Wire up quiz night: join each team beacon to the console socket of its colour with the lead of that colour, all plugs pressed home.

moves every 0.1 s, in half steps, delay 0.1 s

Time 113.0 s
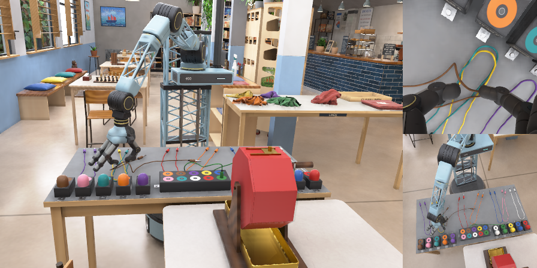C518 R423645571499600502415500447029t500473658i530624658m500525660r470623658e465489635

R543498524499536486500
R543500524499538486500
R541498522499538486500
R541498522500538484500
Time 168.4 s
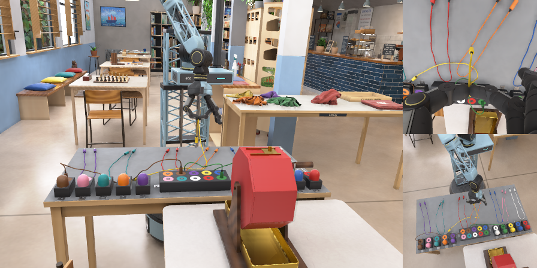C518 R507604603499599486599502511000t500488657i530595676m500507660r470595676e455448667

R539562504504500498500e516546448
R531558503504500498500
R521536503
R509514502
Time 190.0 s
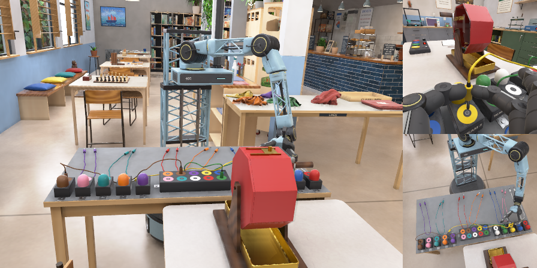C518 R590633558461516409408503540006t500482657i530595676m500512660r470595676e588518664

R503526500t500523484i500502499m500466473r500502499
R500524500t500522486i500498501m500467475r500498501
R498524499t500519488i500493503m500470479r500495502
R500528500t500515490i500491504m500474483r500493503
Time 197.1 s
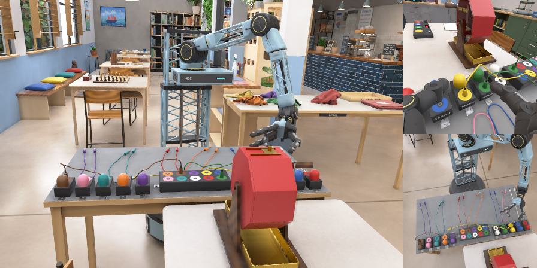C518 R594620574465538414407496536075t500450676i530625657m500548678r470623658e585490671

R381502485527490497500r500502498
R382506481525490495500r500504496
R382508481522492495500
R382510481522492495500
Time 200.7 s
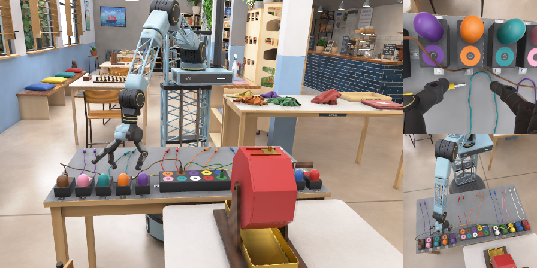C518 R430640554493597478401492493075t500450676i530625657m500548678r470625657e463484638

hold
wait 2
R502498501
hold
hold
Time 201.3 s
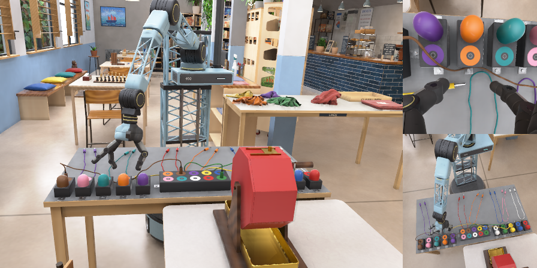C518 R430640555493597478401491493075t500450676i530625657m500548678r470625657e463484639

hold
R500514500
R502528501
R502536501
R500536500
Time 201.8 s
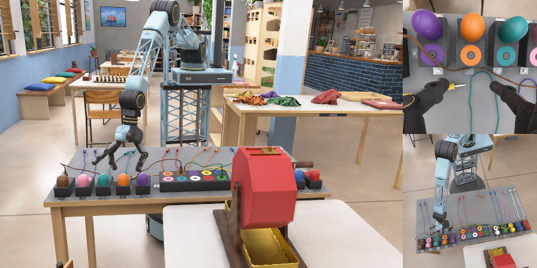C518 R430643555493597478401492493075t500450676i530625657m500548678r470625657e462487637

R500538500
R500542503
R498530506
R495512512
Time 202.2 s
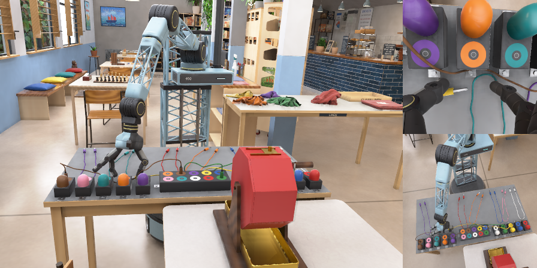C518 R430651555493597478401492493075t500450676i530625657m500548678r470625657e461492635

R492504525
R490504536
R489504541
R489504541
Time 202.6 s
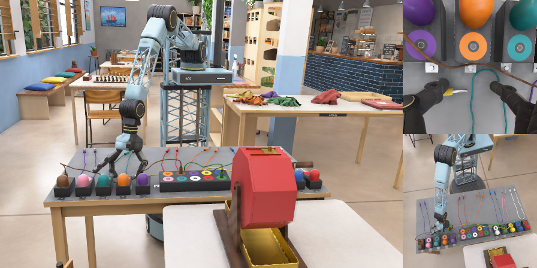C518 R429651560494597478401492493075t500450676i530625657m500548678r470625657e458490637

R493502536
R494502537502498501500
R494502537
R497502537
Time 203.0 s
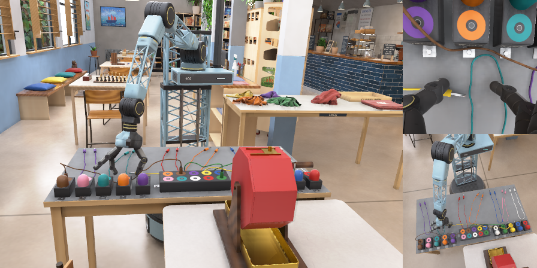C518 R428651567494597478401492492075t500450676i530625657m500548678r470625657e456486640

R500502537
R500502537t500501501
R500502543
R503504545t500500501
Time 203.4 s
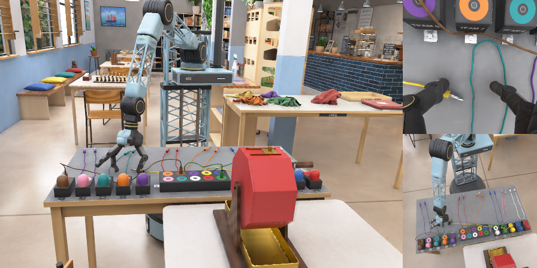C518 R428651574494597478401492492074t500451676i530625657m500548678r470625657e454483642

R506504545
R509504542
R505504528
Rt500498500
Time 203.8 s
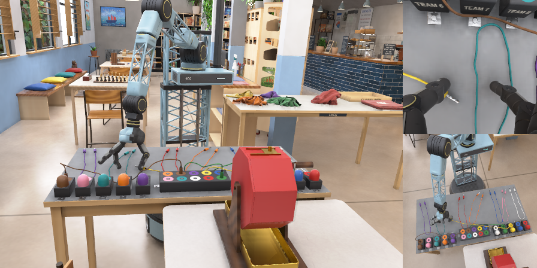C518 R429651582494597478401492492073t500452676i530625657m500548678r470625657e452480644

R500504503
Rt500498500
hold
hold
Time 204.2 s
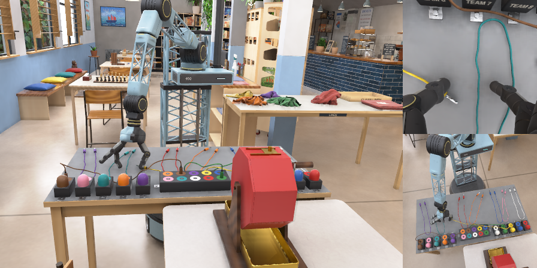C518 R429651583494597478401492492073t500451676i530625657m500548678r470625657e452480644

Rt500497500
R500492503t500503495m500497497
R502470501502496501500t500507490m500493492
R506456500502488501500t500510485m500491487
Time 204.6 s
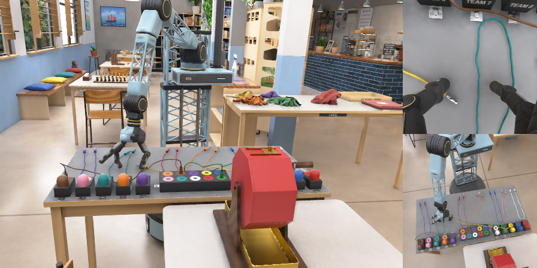C518 R429651583494597478401492492070t500453674i530625657m500545676r470625657e453478645

R510466501503476500500t500510486m500491486
R513488503506466500500t500509490m500491490
R514500502506462500500m500490495
R517504502506462500500t500504498m500491498
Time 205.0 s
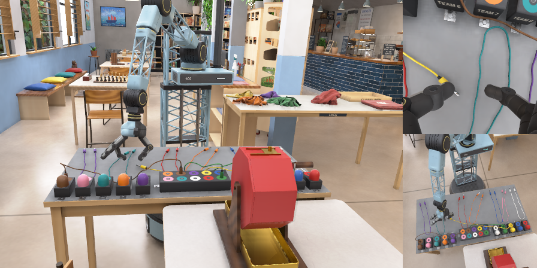C518 R431645583497598480404492474044t500465659i530625657m500533661r470625657e450475648

R514504502506464502500t500503500m500494499
R513504500506468502500t500503502
R511504499504476501500t500495504m500497499
R511504502504478501500t500505499i500496503m500488496r500495504
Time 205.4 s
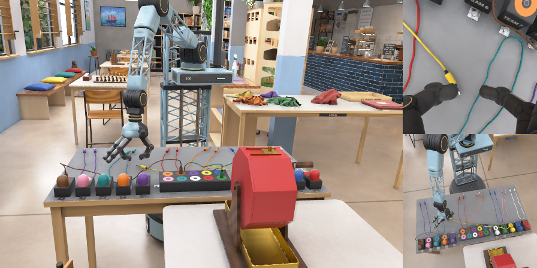C518 R434646583501599484413492451033t500469657i530625657m500526660r470625657e448476648

R511504502506474505500t500504500i500499500m500500501r500501500
R517504502508468507500t500507498i500499501m500496499r500499501
R520504501511464509500t500502500i500503498m500506502r500502498
R517504502511464509500m500504501r500501499e527506484
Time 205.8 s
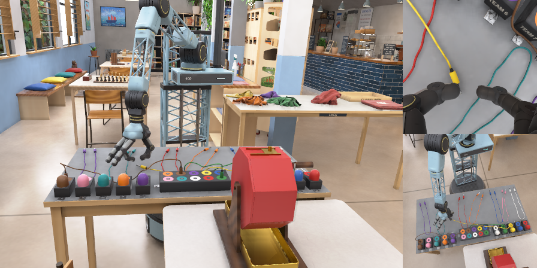C518 R437647584500599488425492435025t500473657i530623658m500521659r470623658e451477646

R518506500511464512500e535508480
R517506502512466513500
R517506502514466515500
R518504500514466515500
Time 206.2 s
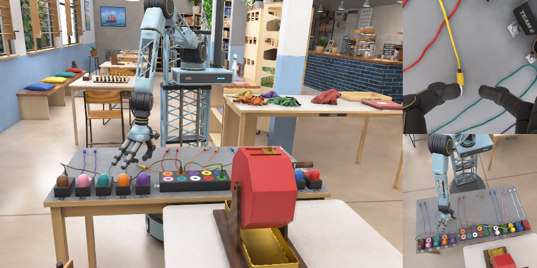C518 R440648584495600495442493419029t500473658i530625657m500525660r470624657e457478643

R517504499514468515500
R516502500512472513500
R511502499509480511500
R506502502505488507500
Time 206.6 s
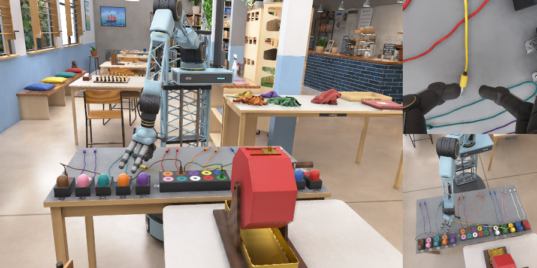C518 R443649584485599503464497407029t500473658i530625657m500525660r470624657e469481638

hold
hold
hold
hold
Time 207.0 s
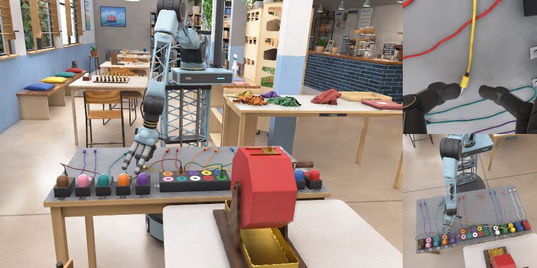C518 R444649584483599503467498406029t500473658i530625657m500525660r470624657e470481638

R502504501500508500500
R502508504500516500500
R502512507500524500500
R502514507500526500500
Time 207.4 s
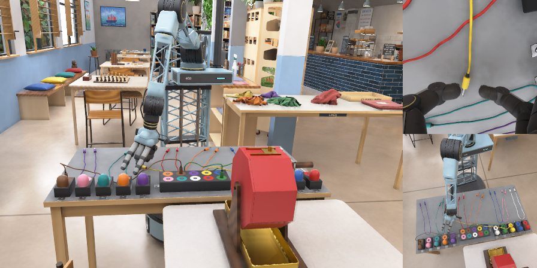C518 R444650585484599505458498409029t500473658i530625657m500525660r470624657e471482637

R502512504500522500500
R500508503500514500500
hold
hold
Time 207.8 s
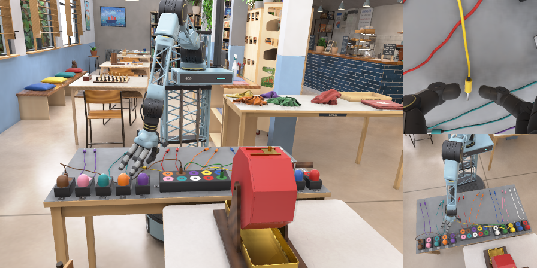C518 R444652586485599507448498415029t500473658i530625657m500525660r470624657e472484636

hold
R500512500t500502500m500498500
R500522500t500506500m500495500
R499530502
R500528500m500495500
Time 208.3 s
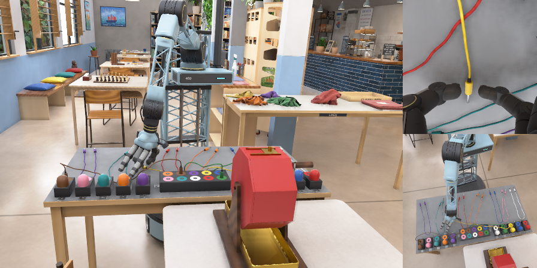C518 R444655586485599507448498415023t500476658i530625657m500522660r470624657e472487635

R500518500t500503500m500495500
R500506500500500500500m500495500
Rt500502501m500496501
Rt500503501m500496501
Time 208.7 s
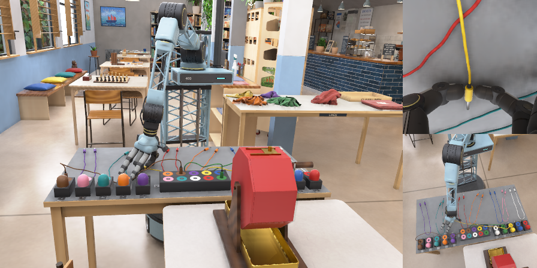C518 R444658586485599507448498415014t500479657i530625657m500516660r470624657e472488634

Rt500503501m500496501
R500506500t500503500m500495500
Rt500499500i500499501m500498499r500499501
Rt500501499i500497503m500496497r500495504
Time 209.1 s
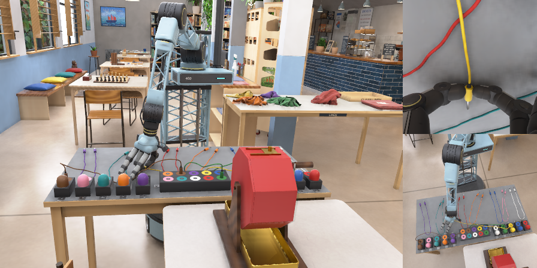C518 R444658586485599507448498415009t500481657i530625657m500514660r470624657e472488634

Rt500503498i500492507m500493496r500493506
R502504501i500491508m500494497r500492506
R502498501t500504499i500491508m500493497r500492506
R502492501i500490508r500492506
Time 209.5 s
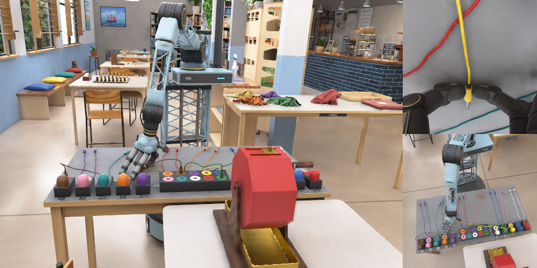C518 R444658586484599506448497415008t500481657i530622659m500513659r470617663e472488634

R502482501i500490508r500492505
R502474501t500504499i500490507r500492505
R500466500r500492505
R500464500t500505498m500493497r500492505
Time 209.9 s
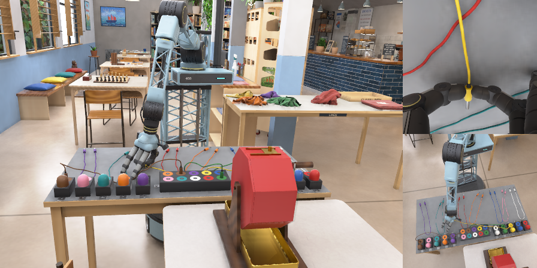C518 R444655586484599506448497415007t500482657i530611668m500512659r470608669e472486635

R500476500i500495503r500492504
Ri500494503r500491504
R500500500
Ri500495502m500493497r500496502
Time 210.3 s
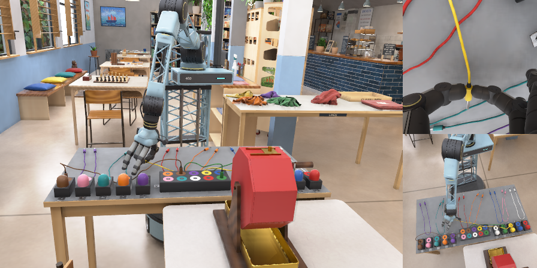C518 R444650586485599507448498415007t500482657i530605672m500512659r470598674e472482637

Ri500495503
R507490501496504502500t500505497i500495503m500492496
R523472501489512504500t500504499i500495502m500495498
R541452504480518504500t500503499i500499500r500501500
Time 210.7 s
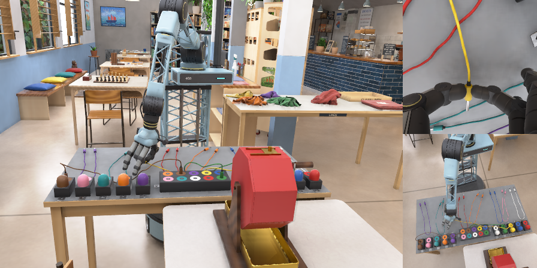C518 R445649586484599506446496416006t500482657i530598676m500512660r470594676e475479637

R553442506475522502500i500500499
R552444507473522498500t500504498i500499500m500494497
R544454507474520493500t500503498m500495497r500499500
R537466506477516490500
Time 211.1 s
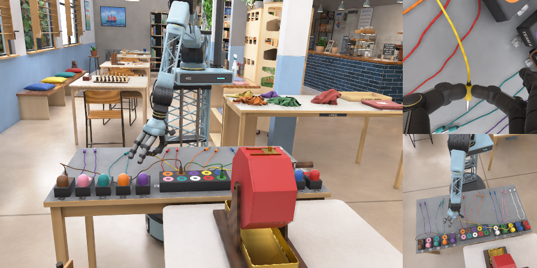C518 R454639586483598493436483425006t500483658i530596675m500512660r470596676e485469642

R526478504482512490500i500501500r500501500
R524482502484512488500m500495498r500502499
R531480503480514486500r500502499
R540474505476516482500i500501499
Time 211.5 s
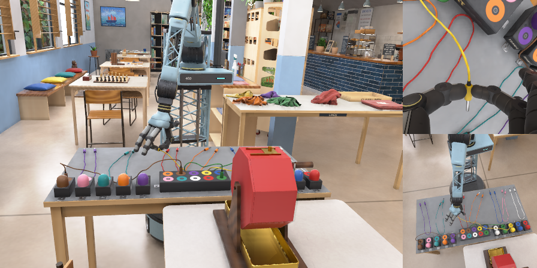C518 R461633587488597479426477436006t500483658i530596676m500512660r470596676e484460648

R543470508473516482500
R540472505476516485500m500495497
R533478505482512490500t500504498i500499500m500494497r500499500
R531480503482512493500t500503498i500499501m500495497
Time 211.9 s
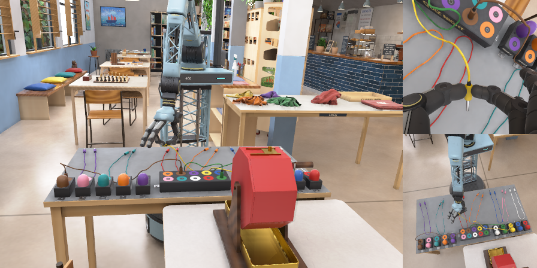C518 R470627587495593463417475449006t500483658i530597675m500512660r470597675e480454653

R536478504480514493500r500501500e523484510
R546472505477520493500i500501500
R551468505474522496500
R543472505477522499500r500499500
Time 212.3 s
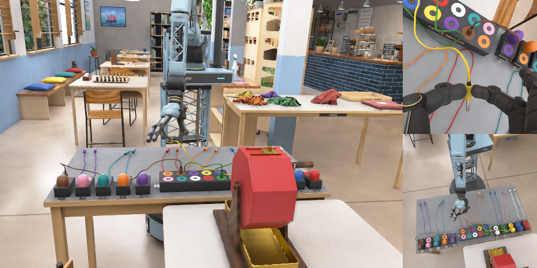C518 R477622588494587451411473463006t500482658i530597675m500512660r470598675e488451655

R531480503482516500500t500504498i500499500m500494497r500498501
R527482502483516501500t500505497m500492496
R531480503480518504500t500504498i500498501m500494497r500498501
R541476504476524506500t500503498m500495497
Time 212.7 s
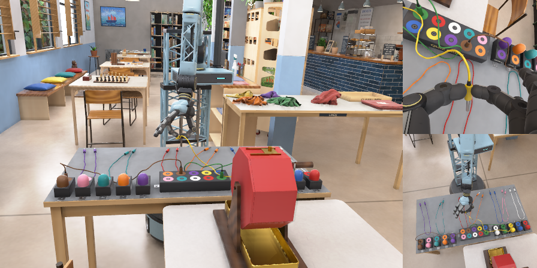C518 R484617588486579441408468479006t500483658i530596675m500512660r470596676e500450655

R547474504475526508500t500504498m500494497
R541476504475526508500t500505497m500492496
R534480503479524506500m500491495
R527486502482520506500t500506497m500490495
